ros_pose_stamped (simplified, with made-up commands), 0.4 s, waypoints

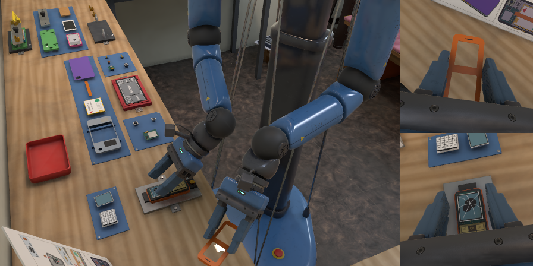R 444 -113 56, 63 -42 -66, -56 -83 0, 53. L 533 129 113, 76 -3 -65, -3 -100 1, 47. Base. Camera 933 339 796, -63 -42 -66, -56 83 1
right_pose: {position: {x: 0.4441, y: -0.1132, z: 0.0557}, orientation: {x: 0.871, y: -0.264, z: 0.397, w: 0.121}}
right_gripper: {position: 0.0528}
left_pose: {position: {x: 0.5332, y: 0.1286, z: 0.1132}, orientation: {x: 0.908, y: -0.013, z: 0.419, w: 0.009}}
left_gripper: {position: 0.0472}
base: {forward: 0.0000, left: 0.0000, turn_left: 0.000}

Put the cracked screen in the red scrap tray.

right_pose: {position: {x: 0.4452, y: -0.1148, z: 0.0397}, orientation: {x: 0.871, y: -0.264, z: 0.397, w: 0.120}}
right_gripper: {position: 0.0410}
left_pose: {position: {x: 0.5333, y: 0.1279, z: 0.1141}, orientation: {x: 0.908, y: -0.013, z: 0.419, w: 0.009}}
left_gripper: {position: 0.0373}
base: {forward: -0.0004, left: -0.0001, turn_left: 0.000}
